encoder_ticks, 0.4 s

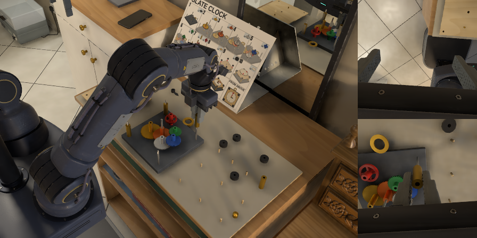R joints -3 33 4 89 -25 62 19, 507 -199 133, 0 0 -100, 1 -100 0, 15. L joints 7 -1 4 88 -20 93 -4, 364 340 338, 0 0 -100, 0 -100 0, 110. Torso joints 480. Base. Camera -46 -748 914, 46 53 -71, 76 -65 1
2013,2423,2093,3066,1762,2758,2259,15,2128,2031,2091,3045,1821,3101,1999,110,480,0,0,2048

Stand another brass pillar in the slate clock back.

2015,2427,2091,3069,1760,2750,2259,0,2128,2031,2091,3045,1821,3100,1998,110,480,0,0,2048
